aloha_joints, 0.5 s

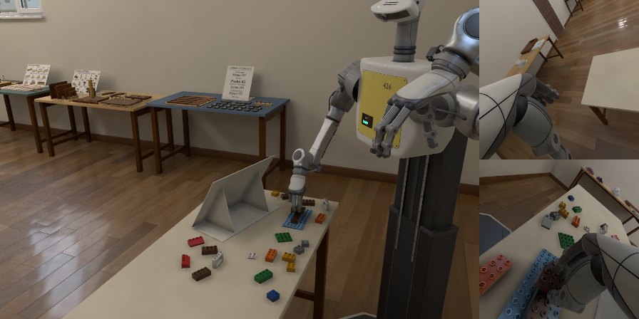R joints -40 61 -26 92 -45 22 60, 167 -447 61, 0 0 -100, 66 75 0, 26, tips 15 29 134, 26 71 136, 7 71 135, -11 46 60. L joints -3 83 48 139 93 -99 44, 402 449 667, 0 0 -100, -100 0 0, 104, tips 9 10 133, 25 -112 135, 6 -113 135, -11 -113 131. Torso joints 903. Base. Camera 940 1059 917, -29 -89 -34, -95 32 -2
[-0.051, 1.448, 0.838, 2.430, 1.621, -1.724, 0.768, 1.00, 0.009, 0.010, 0.133, 0.025, -0.112, 0.135, 0.006, -0.113, 0.135, -0.011, -0.113, 0.131, -0.690, 1.068, -0.451, 1.601, -0.781, 0.387, 1.047, 0.25, 0.015, 0.029, 0.134, 0.026, 0.071, 0.136, 0.007, 0.071, 0.135, -0.011, 0.046, 0.060, 0.903, 0.000, 0.000, 0.000]

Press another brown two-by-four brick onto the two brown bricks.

[-0.051, 1.448, 0.837, 2.430, 1.620, -1.724, 0.768, 1.00, 0.009, 0.010, 0.133, 0.025, -0.112, 0.135, 0.006, -0.113, 0.135, -0.011, -0.113, 0.131, -0.683, 1.041, -0.447, 1.573, -0.770, 0.398, 1.031, 0.10, 0.016, 0.055, 0.126, 0.024, 0.057, 0.132, 0.006, 0.059, 0.131, -0.011, 0.046, 0.060, 0.903, 0.000, 0.000, 0.000]
